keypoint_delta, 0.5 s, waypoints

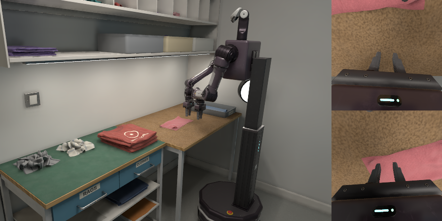R 222 640 2109, 0 100 0, -67 0 -75, 31. L 314 640 2027, 0 100 0, 67 0 75, 30. Base. Camera 1517, 1 28 96, 100 -3 0

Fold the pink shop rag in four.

R499501504501501498501501498 L499501504500500499500500499 B571425555
